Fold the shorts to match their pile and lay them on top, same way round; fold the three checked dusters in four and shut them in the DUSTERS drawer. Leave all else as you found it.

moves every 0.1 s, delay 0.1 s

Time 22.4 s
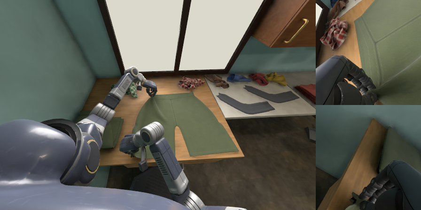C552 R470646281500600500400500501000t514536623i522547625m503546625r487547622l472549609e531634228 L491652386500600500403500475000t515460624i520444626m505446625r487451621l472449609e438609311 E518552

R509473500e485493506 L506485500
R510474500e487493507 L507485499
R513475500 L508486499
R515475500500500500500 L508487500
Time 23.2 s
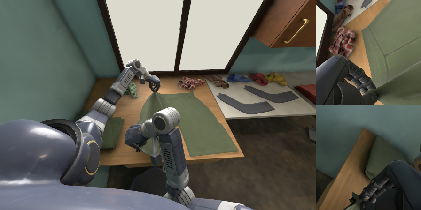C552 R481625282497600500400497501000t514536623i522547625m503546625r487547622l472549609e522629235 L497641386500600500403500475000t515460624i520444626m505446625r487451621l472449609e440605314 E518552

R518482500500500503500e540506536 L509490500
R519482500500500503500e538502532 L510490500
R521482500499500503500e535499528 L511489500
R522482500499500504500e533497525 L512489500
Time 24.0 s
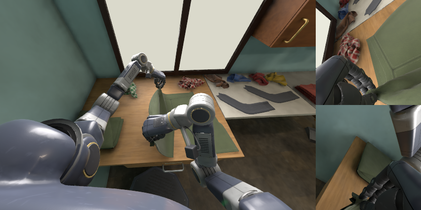C552 R498609284487599500401487501000t514536623i522547625m503546625r487547622l472549609e551629259 L506633387500600500403500475000t515460624i520444626m505446625r487451621l472449609e444601318 E518552

R526487501500500503500e527495509 L514492500
R526488501500500504500e527495506 L514493500
R527488501499500504500e526495504 L514493500
R527489501499500503500e525495502 L514493500
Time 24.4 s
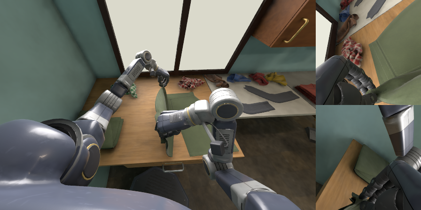C552 R510603285481598500402481501000t514536623i522547625m503546625r487547622l472549609e563627263 L512629387500600500403500475000t515460624i520444626m505446625r487451621l472449609e447598320 E518552

R528491501500500503500e525496499 L514494500500500502500
R528492501500500504500e525497496 L515495500499500503500
R528493501500500504500e525497494 L515495500499500503500
R528494501500500503500e524496493 L515496500500500503500
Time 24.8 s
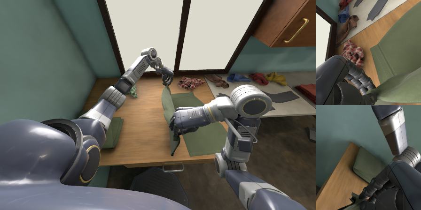C552 R522599286475597500403475501000t514536623i522547625m503546625r487547622l472549609e574625262 L519627388497600499403497475000t515460624i520444626m505446625r487451621l472449609e452594322 E518552

R528495501500500503500e523497491 L515497500500500503500
R528497501500500503500e523497489 L515498500499500503500
R529498501500500503500e522497488 L515498500499500503500
R529498501500500503500e521497487 L515498500500500503500
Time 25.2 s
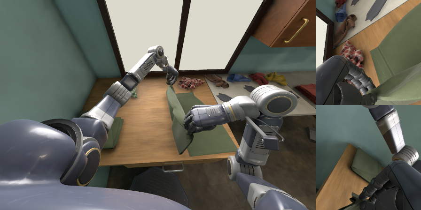C552 R534597287470596500404470501000t514536623i522547625m503546625r487547622l472549609e585624258 L525626389493600498404492475000t515460624i520444626m505446625r487451621l472449609e459589324 E518552

R528499502500500503500e520498486 L515498500500500503500
R528501501500500503500e520497484 L515500500500500503500
R528502501500500503500e519497483 L515500500500500503500
R528503501500500504500e518496483 L514500500499500504500
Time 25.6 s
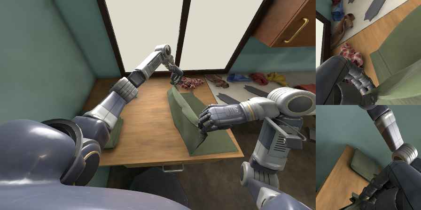C552 R547598288465594501406465501000t514536623i521547625m503546625r487547622l472549609e594622252 L532627389488599497404487475000t515460624i520444626m505446625r487451621l472449609e467584325 E518552

R528505501500500504500e517496482 L514502500499500504500
R526505501500500503500e516495484 L513502501500500503500
R520504501500500502500e513495488 L510501500500500502500
R513502500500500501500e508496492 L506500499
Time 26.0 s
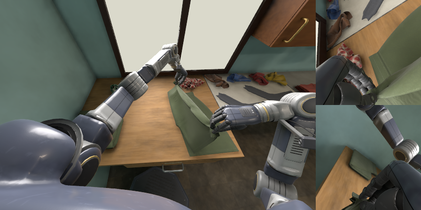C552 R559600289460592501408460501000t514536623i521547625m503546625r487547622l472549609e601621244 L538627390482598496405482475000t515460624i520444626m505446625r487451621l472449609e478577325 E518552

R505500499e504497497 L502500498
R500500499
hold
hold
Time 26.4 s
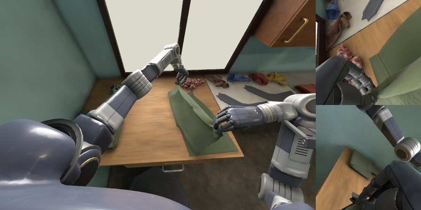C552 R561600290459591500409459501000t514536623i521547625m503546625r487547622l472549609e603620242 L539628390482598495405482475000t515460624i520444626m505446625r487451621l472449609e482574324 E518552

R499499499
hold
R498498499
R497498499
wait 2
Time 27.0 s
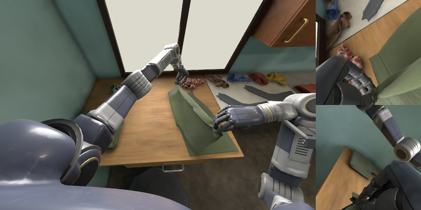C552 R561600290459591500409459501000t514536623i521547625m503546625r487547622l472549609e603620242 L539628390482598495405482475000t515460624i520444626m505446625r487451621l472449609e482575324 E518552

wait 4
L498499498
R497500498 L497499498 B500498500
R496500498 L495499498 B501497500
R496499498 L494499498 B502496500
R495499499 L494499498 B502496500
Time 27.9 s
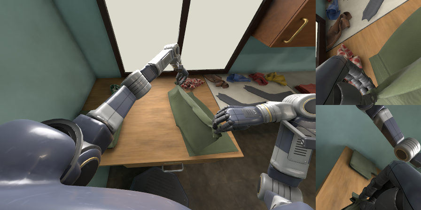C552 R560600289459591500409459501000t514536623i521547625m503546625r487547622l472549609e603620242 L539628390482598495405482475000t515460624i520444626m505446625r487451621l472449609e481575324 E518552

R493499499 L493500498500500501500 B502495500
R492499499 L491499497 B502494500
R492499498 L490499497 B503492500
R491499498 L490499498 B503491500
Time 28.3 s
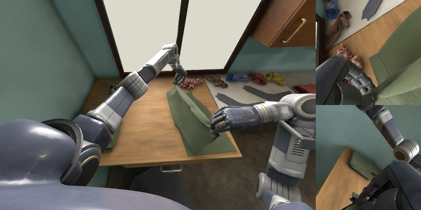C552 R557600289460591500409460501000t514536623i521547625m503546625r487547622l472549609e602621242 L536628390481598495405481475000t515460624i520444626m505446625r487451621l472449609e477578325 E518552

R490499498 L490499498 B504491500
R489500498 L489500497 B504490500
R487500499 L487499498 B504489500
R487499498 L487499498 B504489501
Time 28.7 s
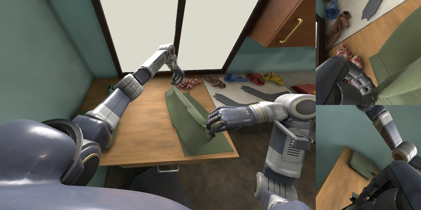C552 R553600289460591500409460501000t514536623i521547625m503546625r487547622l472549609e601621243 L532628390481598496405481475000t515460624i520444626m505446625r487451621l472449609e472581325 E518552

R487499497 L486499498 B505488500
R485499498 L485499498 B505487500
R485499499 L485499498 B505486500
R485500498 L485499498 B506486500
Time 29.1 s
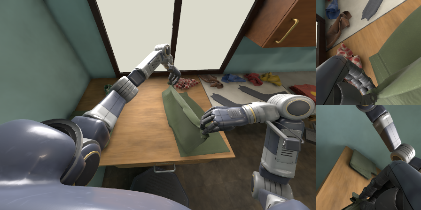C552 R547600289460591500409460501000t514536623i521547625m503546625r487547622l472549609e599622244 L526628389482598496405481475000t515460624i520444626m505446625r487451621l472449609e466584326 E518552

R485499497 L484499498e487502501 B506486500
R484499498 L484500498e486501501 B506486500
R483499498 L483500498 B506485500
R483500498 L483499497 B506485500
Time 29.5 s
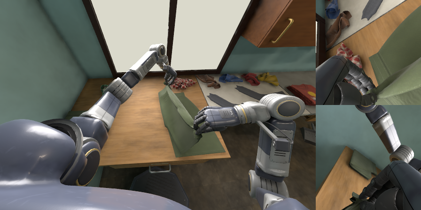C552 R540600288460591500409460501000t514536623i521547625m503546625r487547622l472549609e597623245 L519628389481598496405481475000t515460624i520444626m505446625r487451621l472449609e459586326 E518552

R484500498 L484499497 B506484501
R484499497 L484499498 B506484501
R484499497e499499503 L483499498 B506485500
R484499498e499499503 L483499498 B506485500
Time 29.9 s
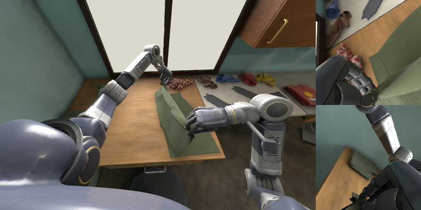C552 R533600288460592500408460501000t514536623i521547625m503546625r487547622l472549609e595624247 L512628388482598496405481475000t515460624i520444626m505446625r487451621l472449609e453588325 E518552

R483499498e497500504 L483499498 B506485500
R483500498e496501505 L484499498 B506485500
R485499498e497501505 L485499498 B505485500
R485499498e497500505 L485499498 B505485500
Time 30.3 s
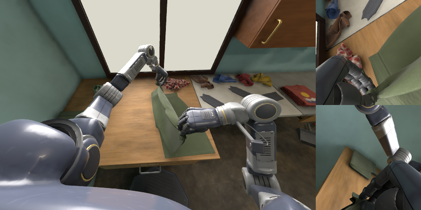C552 R526600287460592500408460501000t514536623i521547625m503546625r487547622l472549609e594623249 L505628388482598496405481475000t515460624i520444626m505446625r487451621l472449609e448590324 E518552

R485499497e497500505 L485499497500501500500 B506486500
R486499497e497500505 L485499498 B506487500
R487500499 L486500499 B505487500
R486500499 L487499498 B504488500
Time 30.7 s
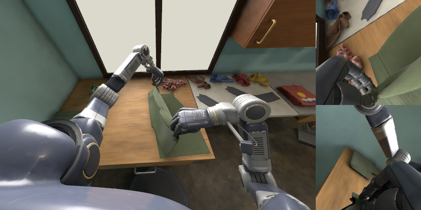C552 R519600287460591500409460501000t514536623i521547625m503546625r487547622l472549609e593623251 L498628387482598496405481476000t515460624i520444626m505446625r487451621l472449609e443591322 E518552

R487499497 L488498497 B504488500
R489499497 L488499498 B504489500
R490499498 L489500499 B504490501
R490499499 L491500499 B504491501
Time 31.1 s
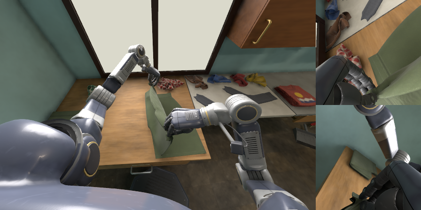C552 R513600286460591500409460501000t514536623i521547625m503546625r487547622l472549609e591623254 L492628387482598496405481476000t515460624i520444626m505446625r487451621l472449609e440593321 E518552

R491499499 L491499498 B504492500
R492500498 L492499498 B503493500
R493500498 L493499499 B502493500
R494499498 L494499498 B502494500
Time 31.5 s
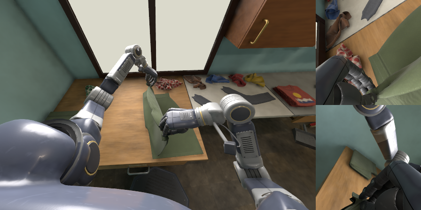C552 R509600286460591500409460501000t514536623i521547625m503546625r487547622l472549609e590623255 L488628386482598496405481476000t515460624i520444626m505446625r487451621l472449609e438593320 E518552

R496499498 L496498498 B502495500
R497499498 L497499499 B502497500
R498500499 L497499499 B501498500
R498500499 B500499500
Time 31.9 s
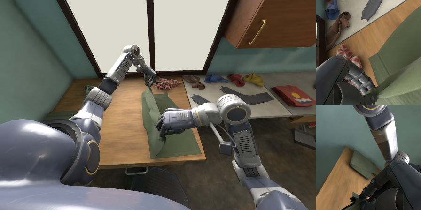C552 R507600286459591500409459501000t514536623i521547625m503546625r487547622l472549609e589622257 L486628386482598496405481476000t515460624i520444626m505446625r487451621l472449609e437594320 E518552

L499499499
hold
hold
hold
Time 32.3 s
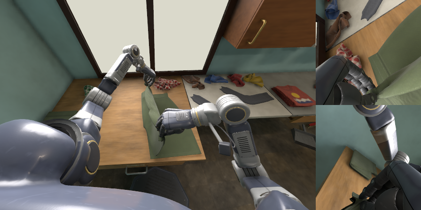C552 R507600286460591500409460501000t514536623i521547625m503546625r487547622l472549609e589622257 L486628386482598496405481476000t515460624i520444626m505446625r487451621l472449609e437594320 E518552

hold
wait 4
R500505499500500499500 L502500499
R499511499 L504500499500500501500
R499517499500500498500 L506501500
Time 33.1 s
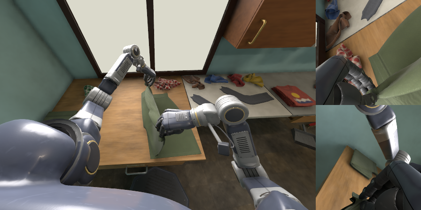C552 R507602286460592500408460501000t514536623i521547625m503546625r487547622l472549609e589623256 L486628387481598496405481476000t515460624i520444626m505446625r487451621l472449609e437594320 E518552

R500521500 L507502500499500502500
R507519500 L508503500499500502500
R515514500500500501500 L509503500500500502500
R521509501500501503500 L510503500500500503500
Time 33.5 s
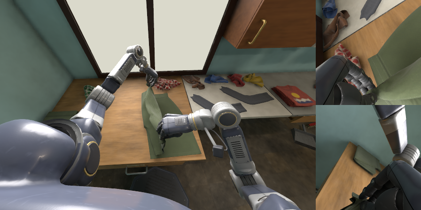C552 R509611286461592500408461501000t514536623i521547625m503546625r487547622l472549609e587627249 L489629387479598494405478476000t515460624i520444626m505446625r487451621l472449609e440592321 E518552

R524508501500500504500 L510503500
R525508501500500504500 L510504499500500502500
R525508501500500504500 L510504499499500503500
R524510500500500503500 L510504500499500503500
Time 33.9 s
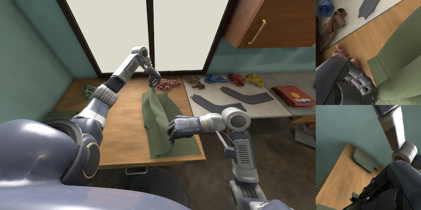C552 R519614288456590500410456501000t514536623i521547625m503546625r487547622l472549609e585632239 L493632387475597494406474476000t515460624i520444626m505446625r487451621l472449609e443592322 E518552

R523512500500500503500 L510505500500500503500
R522512501500500504500 L510506500500500503500
R522512501500500504500 L509506500500500502500
R521514501500500504500 L509507500500500502500
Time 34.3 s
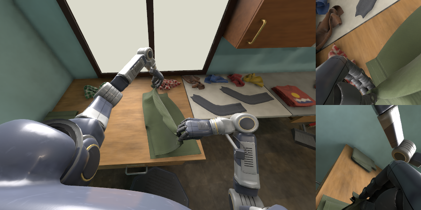C552 R529620288450587500413450502000t514536623i521547625m503546625r487547622l472549609e581634232 L498634388471595493408470476000t515460624i520444626m505446625r487451621l472449609e448590324 E518552

R520516501500500504500 L509508500499500503500
R519517500500500503500 L509508499499500503500
R519517500500500503500 L508508499500500503500
R517518500500500504500 L507509500500500503500
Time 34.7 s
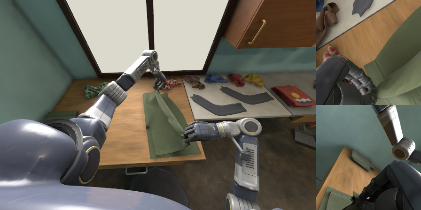C552 R537627289445583501417445501000t514536623i521547625m503546625r487547622l472549609e577636227 L502638388467594491409466477000t515460624i520444626m505446625r487451621l472449609e454589324 E518552

R515520500500500504500 L508510500499500503500
R514521500500500504500e501500496 L507510500499500503500
R514521500500500504500 L507510500500500504500
R513522500500500504500 L506511500500500504500
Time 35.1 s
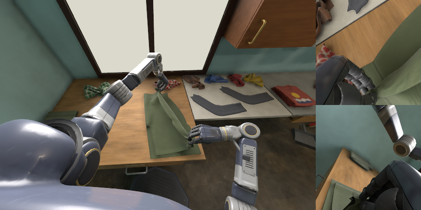C552 R544636290439579501421439502000t514536623i521547624m503546625r487547622l472549609e576637225 L505643389462592490411461477000t515460624i520444626m505446625r487451621l472449609e460588325 E518552

R510522500500500504500 L505511500500500503500
R507518500500500503500 L503509499500500502500
R505513499500500502500 L502506499500500502500
R502506499
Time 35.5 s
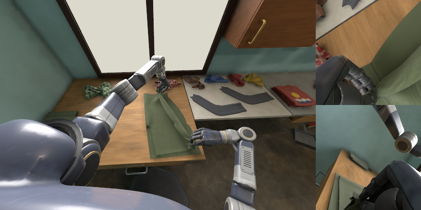C552 R548645290434575501425434501000t514536623i521547624m503546625r487547622l472549609e575637224 L507648389458590489413457477000t515460624i520444626m505446625r487451621l472449609e466586325 E518552

R500501499
hold
hold
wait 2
R499502498500500498500 L499501498500500499500
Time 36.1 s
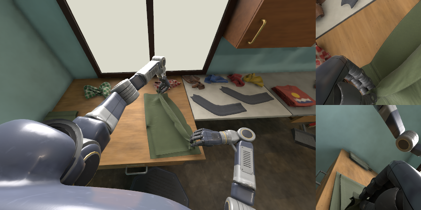C552 R548646290434575501425434501000t514536623i521547624m503546625r487547622l472549609e575637224 L507648389458590489413456477000t515460624i520444626m505446625r487451621l472449609e468586325 E518552

R498504497500500496500 L499503498
R496507496500500493500 L498506498501500498500
R494509496500500491500 L498507498501500497500
R494510496500500491500 L497508498501500496500
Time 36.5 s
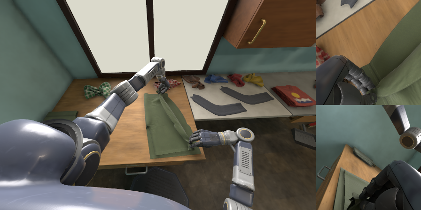C552 R547649289440580501420440501000t514536623i521547625m503546625r487547622l472549609e574637223 L507650389460591490412459477000t515460624i520444626m505446625r487451621l472449609e466588325 E518552

R494511495500500491500 L497508498501500496500
R494511495500500491500 L497508498501500497500
R494510495500500491500 L498508498501500497500
R496508496500500492500 L498506498
